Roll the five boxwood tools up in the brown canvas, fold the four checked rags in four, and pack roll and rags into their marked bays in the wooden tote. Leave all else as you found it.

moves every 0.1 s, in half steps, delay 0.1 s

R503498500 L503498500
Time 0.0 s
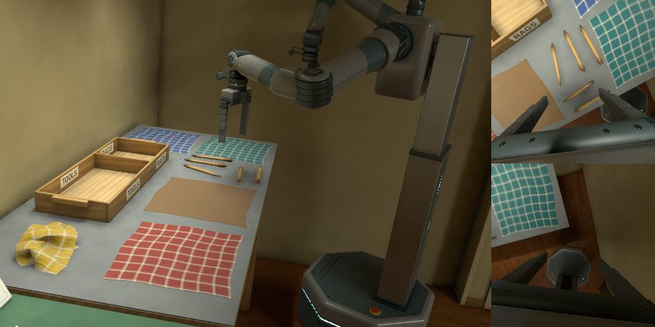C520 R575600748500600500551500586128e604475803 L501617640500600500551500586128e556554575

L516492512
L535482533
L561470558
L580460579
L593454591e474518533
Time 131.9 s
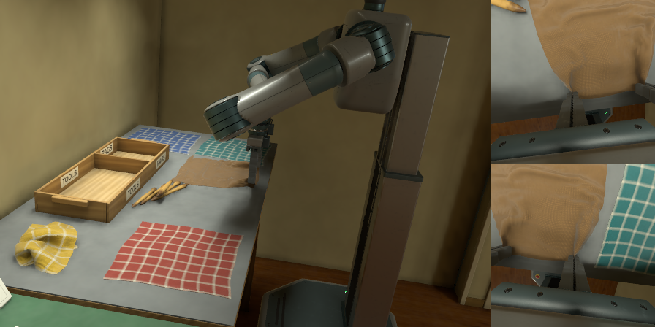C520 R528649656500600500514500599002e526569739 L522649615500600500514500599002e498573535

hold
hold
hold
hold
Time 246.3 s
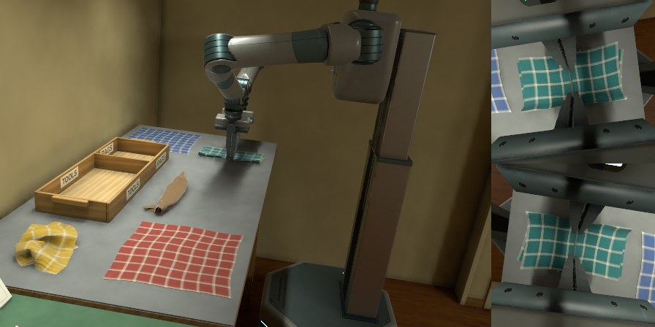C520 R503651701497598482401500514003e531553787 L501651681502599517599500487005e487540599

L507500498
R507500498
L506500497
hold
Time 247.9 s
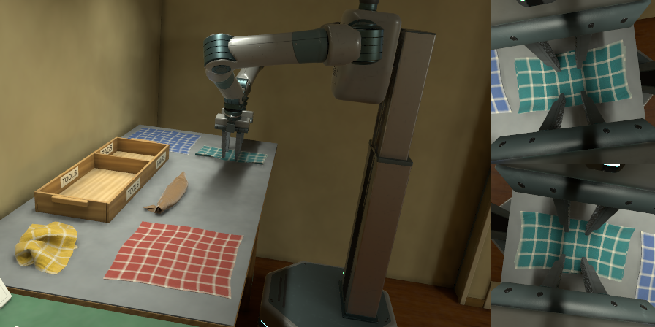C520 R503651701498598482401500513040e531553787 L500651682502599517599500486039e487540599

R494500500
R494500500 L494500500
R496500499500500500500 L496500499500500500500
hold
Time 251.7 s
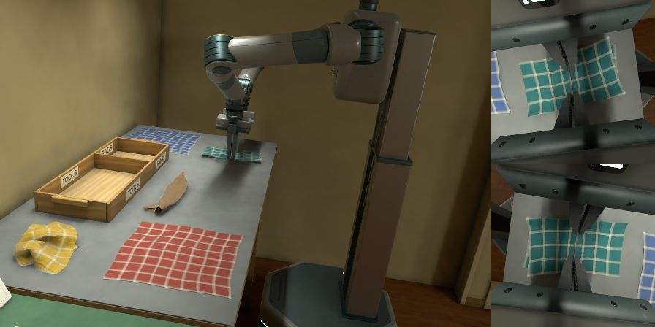C520 R504651700497598483401500513005e531553787 L502651682502598517599501487006e487541598

R497440494e489458506 L498440493500500500495
R497420492 L496420490
R497410489 L497410489e494432480
R494406486 L494406486e495428482
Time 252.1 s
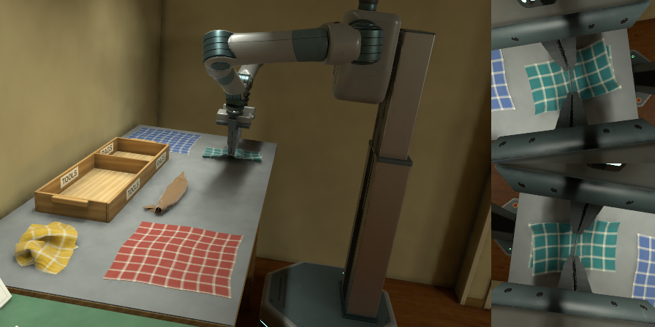C520 R504645700498598483401500513005e530549788 L501645681502598517599500487002e487536597

R491406483 L491406483e497424475
R488408480 L490408479
R487410476 L485410475
R482412472 L482412469
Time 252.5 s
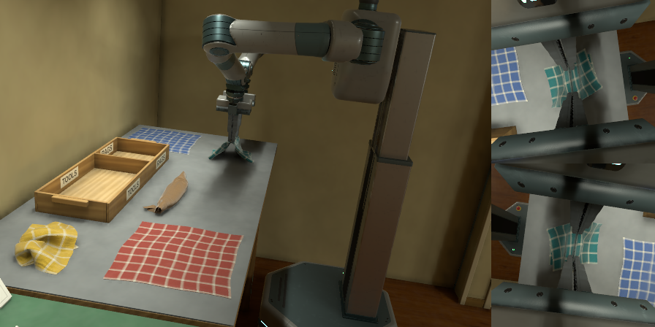C520 R503633698497598483401500513005e528541788 L500632679502598517599501487002e486525593

R472418462 L471418461
R459428450 L459428450
R440446438 L442446436
R425464425 L426466427
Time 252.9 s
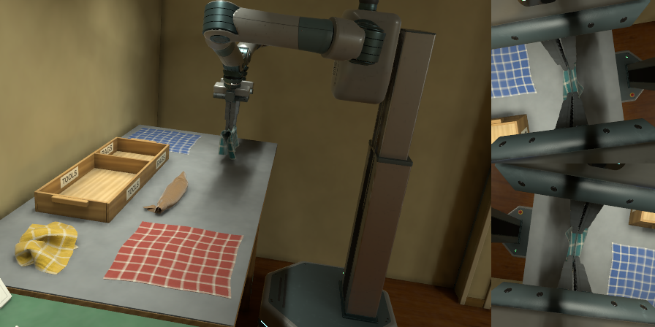C520 R499618693498598483401500513005e524534784 L496618674502598517599501487002e487516586

R417480419 L416482417e518488423
R413490414 L410490415
R410494415e447498399 L409494413
R412494416 L410496415
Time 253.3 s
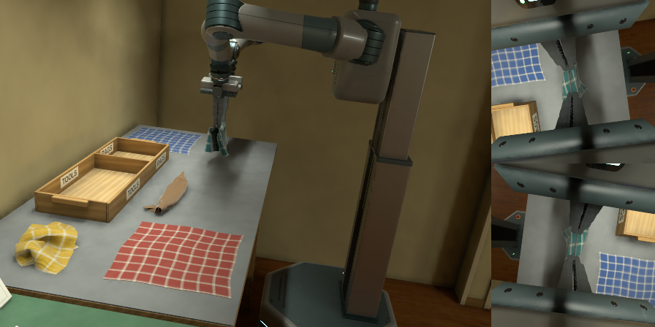C520 R487614682498599483401500513005e516532772 L484614663502598517599500486002e490513574

R409494416 L410496415
R410494415 L410496415
R409496416 L410496415
R410496415 L410496415e515510461
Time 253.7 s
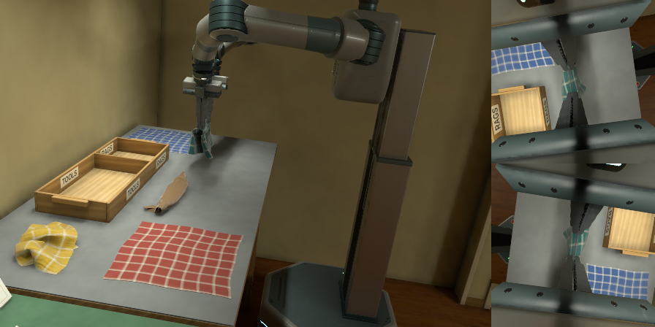C520 R473613669498599483401501513005e509532757 L470614650502598517599500486002e493514563

R410496417 L410496415
R412496419 L412496416
R419496426 L419496423
R429498435e487504394 L430496434
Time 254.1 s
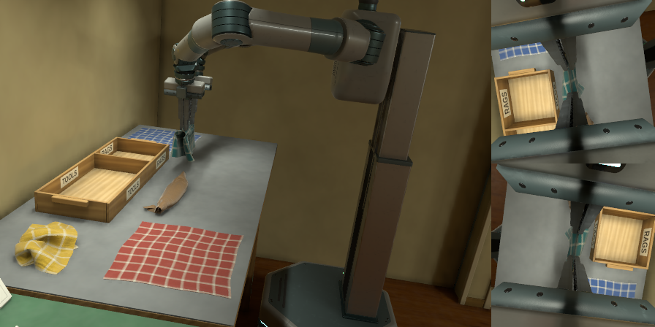C520 R459613656499599483401501513005e504533740 L456613637502598518599500486002e495515557

R454498456 L452496455
R473498477
hold
hold
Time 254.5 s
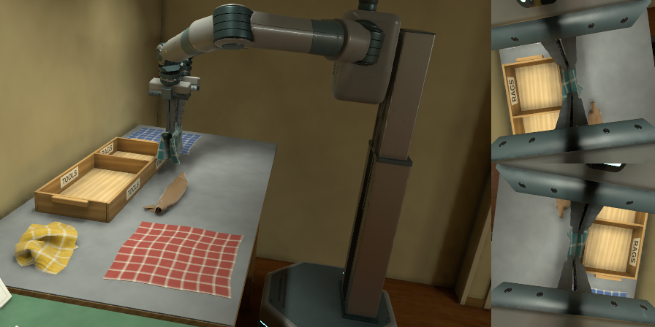C520 R450613647498599483401501513005e502534727 L447613628502598518599500487002e496517554

hold
hold
hold
hold
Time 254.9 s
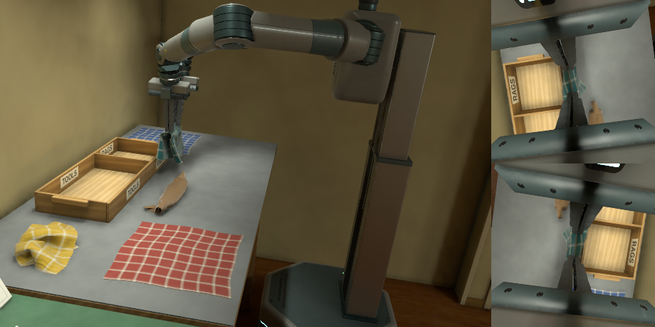C520 R449613647498599483401500513005e502533726 L447613628502598517599500486002e496517554

hold
hold
hold
hold
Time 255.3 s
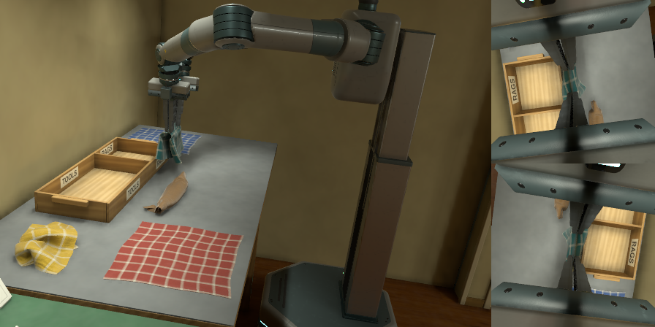C520 R449613647498599483401500513005e502533726 L447613628502598517599500487002e497517554

hold
hold
hold
hold
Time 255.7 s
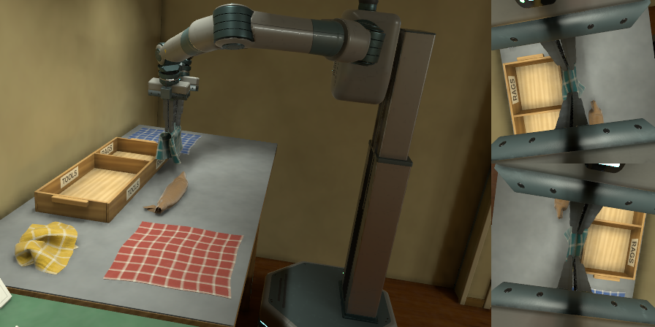C520 R449613647498599483401500513005e502533726 L447613628502598517599500487002e496517554

hold
hold
hold
hold
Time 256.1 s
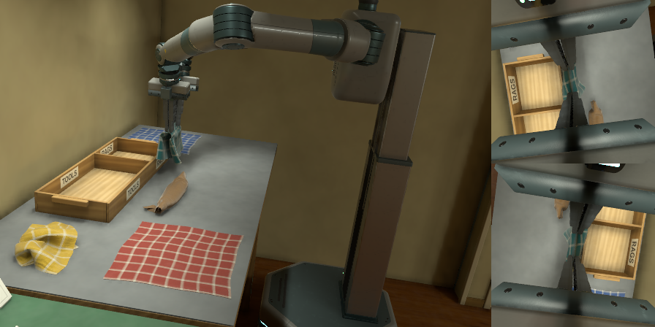C520 R449613647498599483401500513005e502533726 L447613628502598517599500487002e496517554

hold
R509510503 L507510501
R516522501 L514522500
R525538499500500503500 L524538498500500503500e501518496
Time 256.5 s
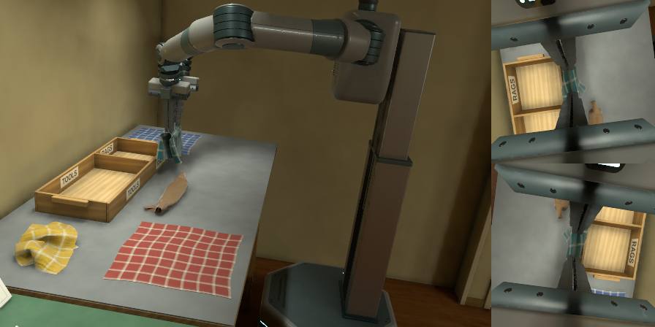C520 R449613647498599483401500513005e502534726 L447613628502598517599500487002e496517554

R530546498500500506500 L531546496500500506500e505516489
R538550498502500516500 L538550495502500513500
R547552497502500521500 L547552495502500521500
R554552496503500525500 L552552494503500525500
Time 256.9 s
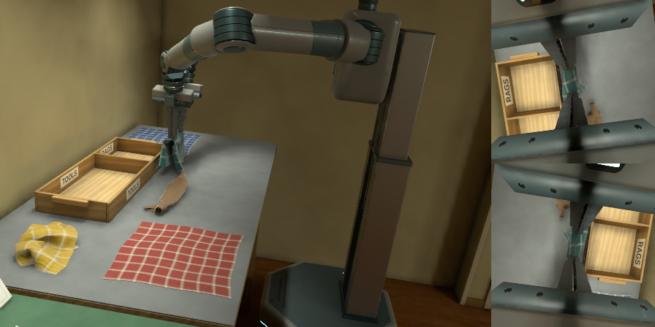C520 R453620647495598483401497513005e503537728 L450620628500598518599503487002e497519553

R555552494504500528500 L555550494504500528500
R556550493504500528500 L556550496504500528500
R556550493504500528500 L556550493504500528500
R556550496502500527500 L556550496504500528500
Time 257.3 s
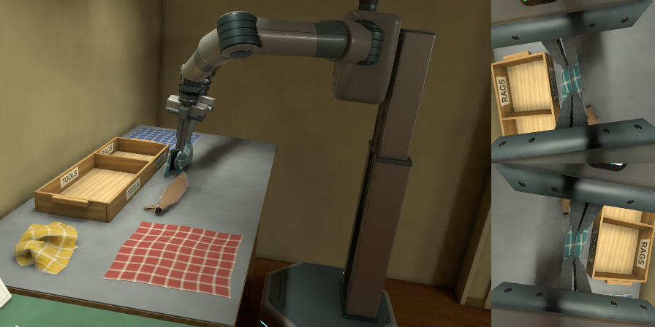C520 R460628646481597485402483513005e503540732 L458628626486597519598516487002e501522546

R556550496503500525500e506530497 L556550496505500527500
R556550496505500527500 L556550496505500527500
R556548496504500528500 L556548496504500528500
R556546493504500528500 L555544494504500528500
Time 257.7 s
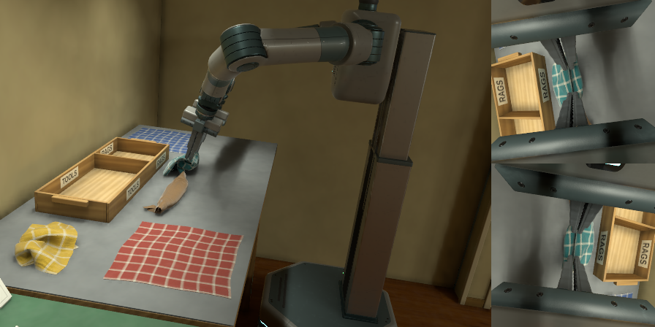C520 R468636645468594487406469513005e504544733 L466636625473594521594530487002e504530541

R556542493502500527500 L555540494504500528500
R552534494503500525500 L551532496505500527500
R551530496503500523500 L548528496503500525500e533564477
R548524496503500523500 L548524496503500525500e532560481
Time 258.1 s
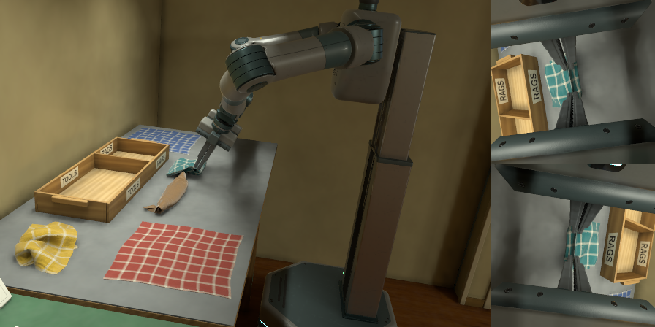C520 R476643644455588489411456512005e506552730 L474643624460589523589543488002e510541536

R548524496503500523500 L548522496502500524500
R544520495502500521500 L545520496502500521500
R540516496502500518500 L540516496502500518500
R527510498502500513500 L527510498502500513500
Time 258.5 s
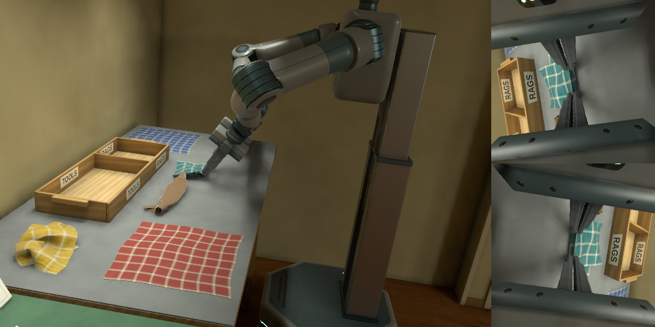C520 R483647643445583490417446511005e508558727 L481647623449583524583554489002e515550533

R517506500
hold
hold
hold
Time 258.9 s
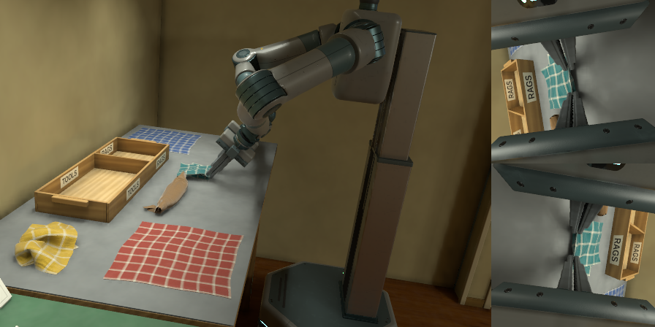C520 R486648642440580491420441511005e509562725 L484648623445580525580559489002e517555532

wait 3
R503498503
hold
hold
R506488506500500497500 L506490503500500497500
R509480508500500494500e492478509 L509480505500500494500
R513470510498500490500 L513470510498500490500
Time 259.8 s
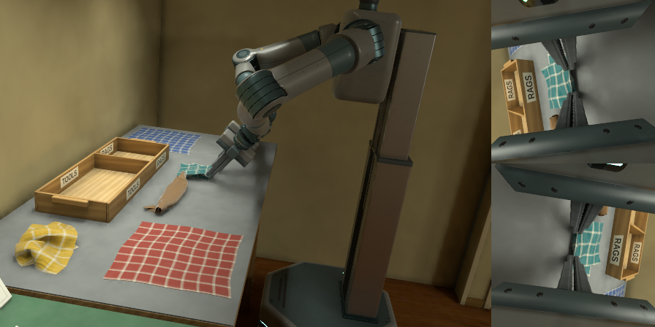C520 R487648642441580491420442511005e509562725 L484648623445580525580558489002e517555532

R517464514498500487500 L516462512498500487500
R523466516498500487500 L523464516498500487500
R530472520500500489500 L529470519498500490500
R534482522500500494500 L536482520
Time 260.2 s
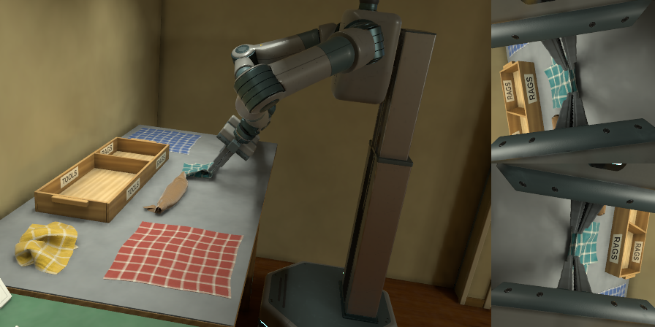C520 R489644644445583490416446511005e507557728 L486644624450583525584554489002e515551532

R537490522500500500500 L539492520499500501500
R542500520500500503500 L542500520
R543506522500502506500 L542506520500500506500
R543510519502502507500 L543510519502500507500
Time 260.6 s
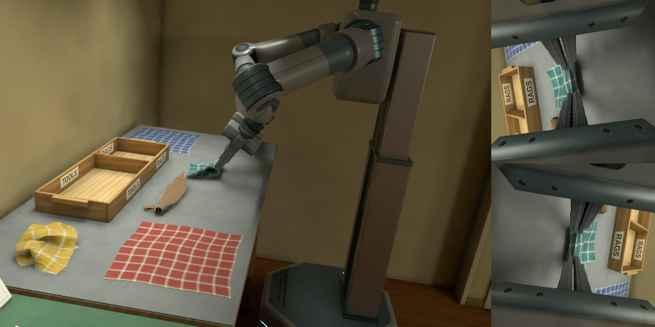C520 R494642647447584490415448511005e508557730 L491642627451584524585552489002e514552534

R543512516502500507500e508524494 L543512516500500508500e502540518
R544516512502500510500e508526488 L543514510502500510500e507542513
R545516507502500510500 L544516506502500510500e510540512
R544518506502500510500 L544518503502500510500e516544507
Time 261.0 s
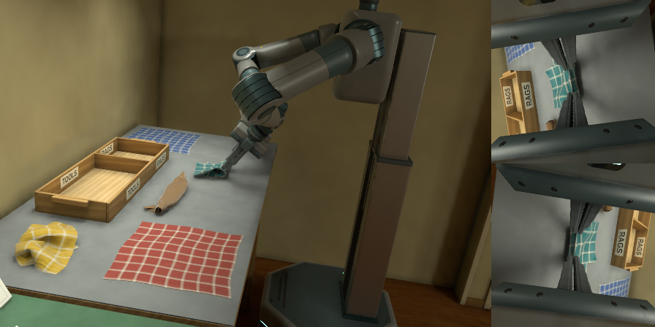C520 R499643649444582490417445511005e509561730 L496643630449582525583555489002e515558536

R542518502502500510500 L544518503500500511500e519548507
R540518502502500510500 L540518502500500511500e519544507
R535514501 L534514502
R526510502500502506500 L524510501500500506500
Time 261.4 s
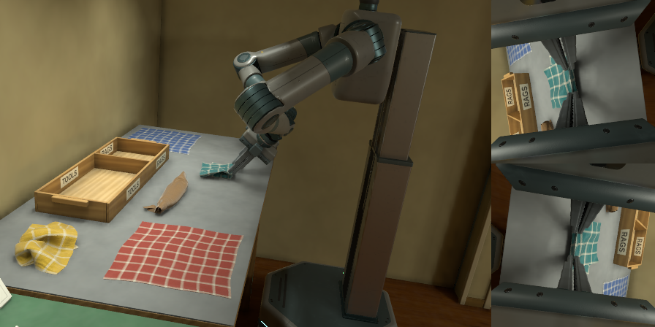C520 R506647649440579491420440511005e511566727 L503647630444579525580560489002e517565538

L516504501
hold
hold
hold
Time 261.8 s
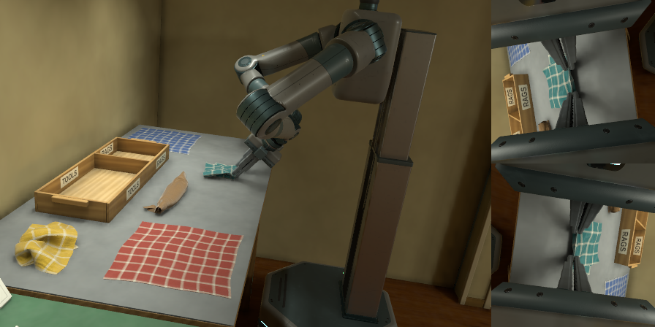C520 R509648649438578491422438511005e512569725 L506648630442578526578561489002e519568538

R504498501 L504498501500500500510
R506496503500498500506 L506498500500500500508
R507496501 L507496501
R507494501500500500510 L508494500500500500506
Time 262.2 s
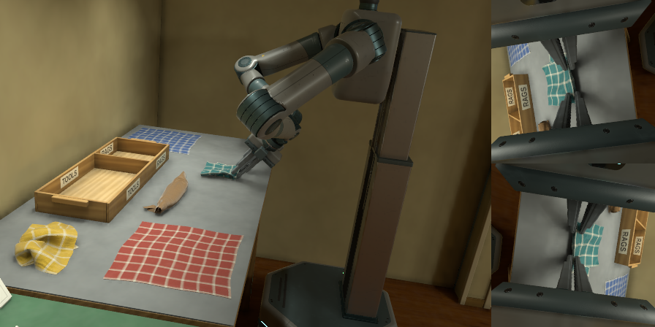C520 R509648649438578491422439511011e512569725 L507648630442578526578561489010e519568538

R508494500 L508492500
R508492500500500500505 L508492500500500500505
R510490501 L510490501
R511486500501500499505 L511488500499500499505
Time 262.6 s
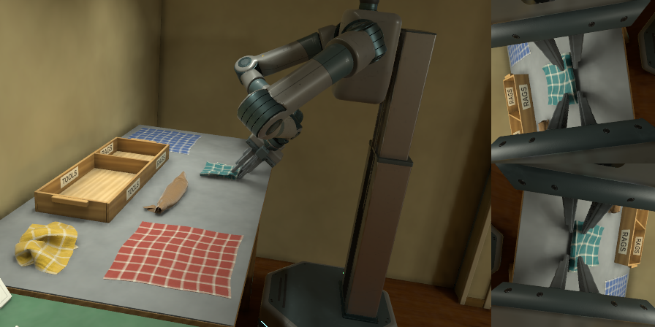C520 R510647649438578491422439511021e512569725 L508647630443578526578561489021e519568538

R517474500500500494500 L517476500500500494500
R524462498497500489505 L523464499497500489505
R521452498497500483500 L520452500497500483500
R514448500495500476503 L511448500495500476503
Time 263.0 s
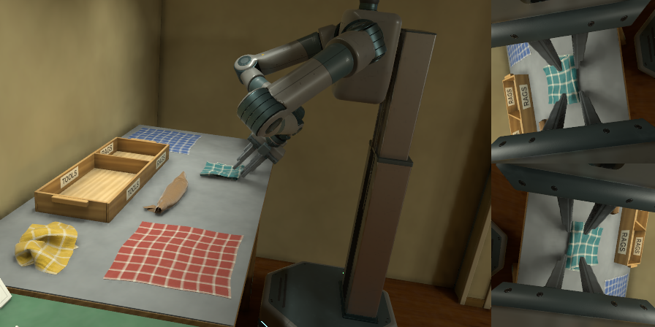C520 R513644649440580491420441511031e511568725 L510644629445580525580559489031e519567537

R494446503496500466500 L494446503495500468500e459412497
R478448506495500459504e478424564 L479446505495500459504
R462448508495500453500 L466448506495500453500
R456448508493500452500 L459448508493500452500
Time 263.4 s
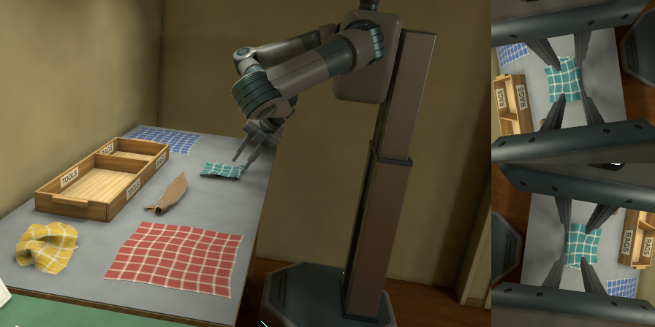C520 R512636649455588489411456512038e509561731 L509636629459588523589544487038e514556537

R459450505493500455500 L461450509495498453500
R466456504493500461500 L465454508495498459500
R476468502494500472500 L478466506496498472500
R487480502495500485503 L489478506500500483503
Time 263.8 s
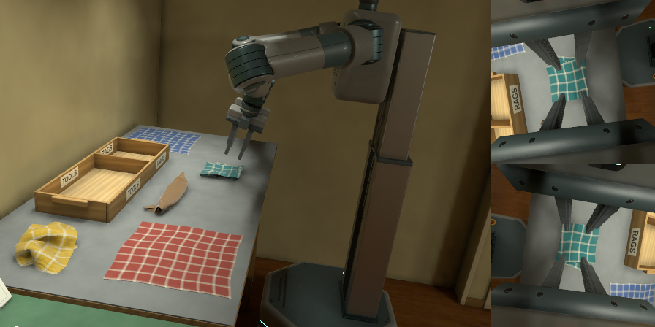C520 R505630650476596487403478513038e507549740 L502630630480596520597522487038e508539537

hold
L501494501500500497500
L503498500
hold
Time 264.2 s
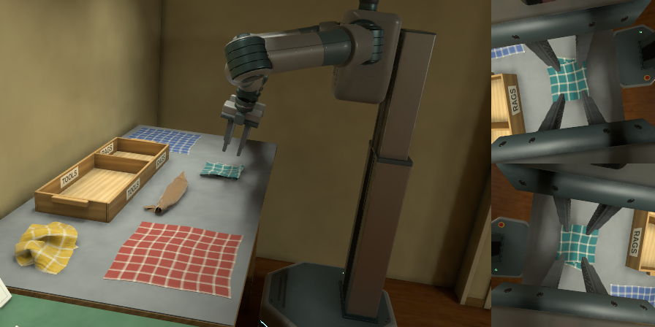C520 R504628650481597485402483513041e507547743 L501628631485597520598518487041e507535538

hold
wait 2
R478510506504500496497 L503496497499500499500
R452522513507502490500 L503492491496500496500
R418536519512502484497 L504490484494500492500
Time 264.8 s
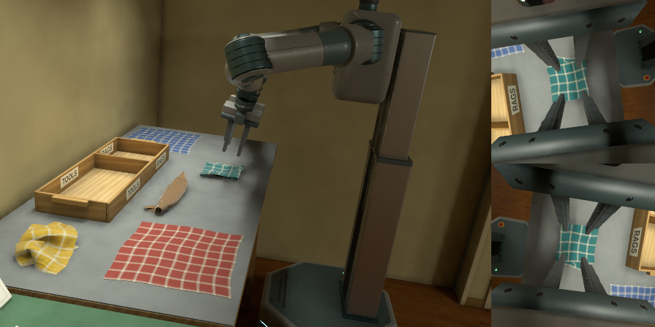C520 R503629650481597486402483513038e507547743 L502628630486597519598517487041e507535538

R400544524515502478493 L502488480493500490500
R387550525516502477500 L505486477493500490500
R387552525516502477500 L506486476493500490500
R407556522515502481500 L506486476491500489500
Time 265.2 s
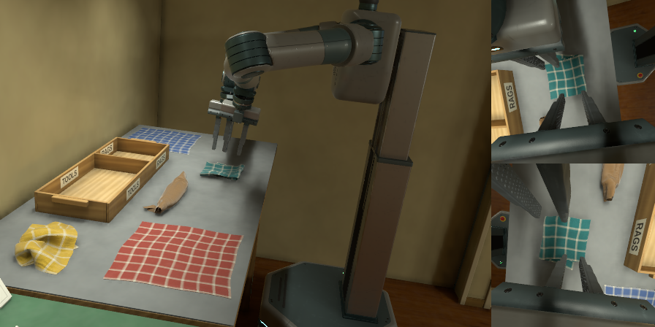C520 R490634653491599493401492513031e506547740 L501627628490598517598513487041e507532537

R431558517511502486500e499524449 L506486476493500487500
R461560512 L505486477493500487500
R479558508 L505486477493498487500
R492552506 L504486479493498490500
